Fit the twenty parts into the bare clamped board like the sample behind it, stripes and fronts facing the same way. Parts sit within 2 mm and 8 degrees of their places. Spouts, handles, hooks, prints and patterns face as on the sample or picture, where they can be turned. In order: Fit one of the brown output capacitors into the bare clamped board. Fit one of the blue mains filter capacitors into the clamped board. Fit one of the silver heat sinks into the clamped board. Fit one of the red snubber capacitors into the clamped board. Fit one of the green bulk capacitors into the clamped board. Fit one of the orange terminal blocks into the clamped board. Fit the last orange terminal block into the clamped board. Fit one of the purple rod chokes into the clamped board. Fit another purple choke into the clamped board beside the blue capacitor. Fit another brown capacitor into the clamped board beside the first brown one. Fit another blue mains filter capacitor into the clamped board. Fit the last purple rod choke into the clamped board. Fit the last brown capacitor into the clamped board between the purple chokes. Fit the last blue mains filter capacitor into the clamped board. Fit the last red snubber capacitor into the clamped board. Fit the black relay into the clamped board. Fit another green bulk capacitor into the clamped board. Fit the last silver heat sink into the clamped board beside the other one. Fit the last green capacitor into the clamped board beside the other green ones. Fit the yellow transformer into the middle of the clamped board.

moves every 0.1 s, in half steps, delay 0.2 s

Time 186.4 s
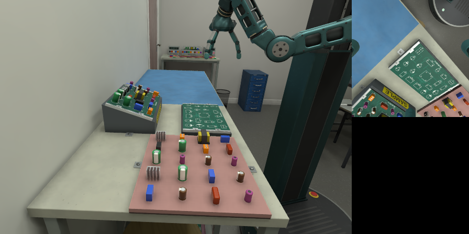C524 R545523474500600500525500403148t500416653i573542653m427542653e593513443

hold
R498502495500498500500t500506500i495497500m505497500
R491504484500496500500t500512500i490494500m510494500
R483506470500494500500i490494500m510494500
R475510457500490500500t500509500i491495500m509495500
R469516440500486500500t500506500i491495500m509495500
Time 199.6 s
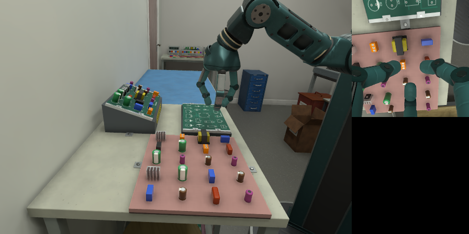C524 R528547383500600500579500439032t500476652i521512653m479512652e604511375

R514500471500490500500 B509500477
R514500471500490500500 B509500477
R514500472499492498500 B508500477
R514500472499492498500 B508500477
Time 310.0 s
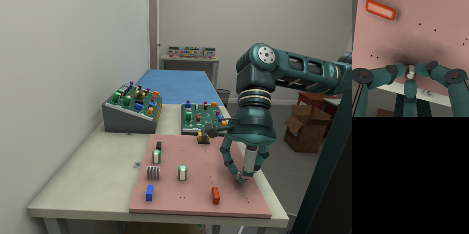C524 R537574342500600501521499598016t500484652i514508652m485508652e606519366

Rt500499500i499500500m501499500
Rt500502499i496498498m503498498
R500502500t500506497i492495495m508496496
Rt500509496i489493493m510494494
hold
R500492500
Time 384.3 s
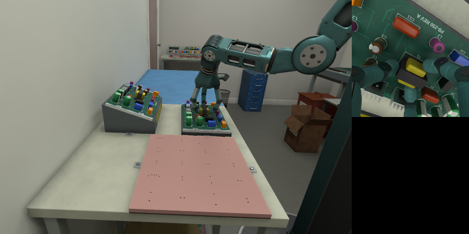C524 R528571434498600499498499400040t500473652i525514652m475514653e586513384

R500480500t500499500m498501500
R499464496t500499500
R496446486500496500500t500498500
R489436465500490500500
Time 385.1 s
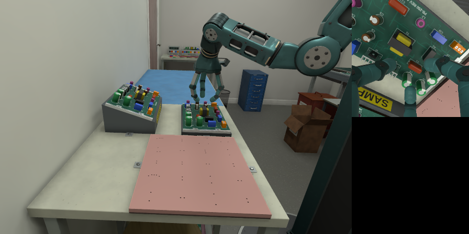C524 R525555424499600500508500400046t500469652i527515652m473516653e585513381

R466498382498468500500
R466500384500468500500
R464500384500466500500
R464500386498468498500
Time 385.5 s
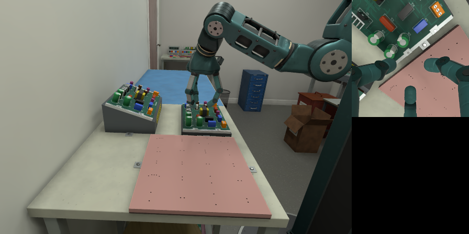C524 R518553399499600500531500405046t500469652i527515652m473516653e586515373

R467500393498470498500
R473500405500474500500
R477500418500478500500
R479500432498480500500
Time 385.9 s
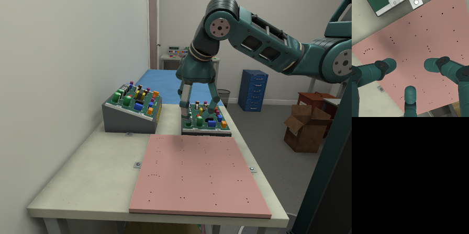C524 R510553372500600501555500416046t500469652i527515652m473516653e582513363

R482500446498484500500
R488500459498488500500
R492500471498492500500
R494500483500496500500
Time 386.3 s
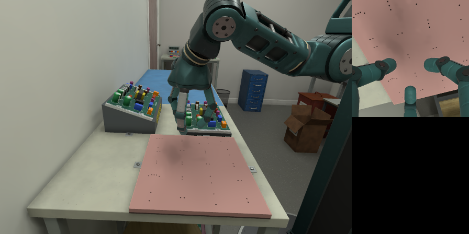C524 R506553359500600500565500424046t500469652i527515652m473516653e580512359

hold
hold
hold
hold
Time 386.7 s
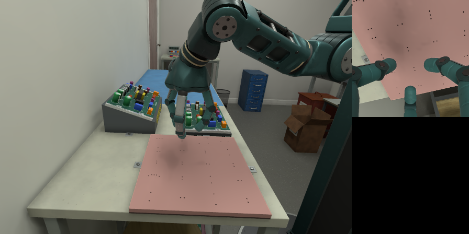C524 R505553357500600500566500425046t500469652i527515652m473516653e579511358

hold
hold
hold
hold
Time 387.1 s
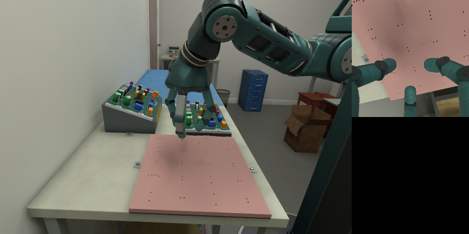C524 R505553357500600500566500425046t500469652i527515652m473516653e579511358

hold
hold
hold
hold
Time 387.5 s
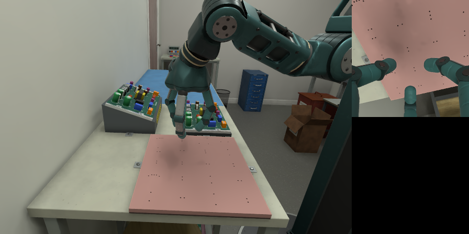C524 R505553357500600500566500425046t500469652i527515652m473516653e579511358

done
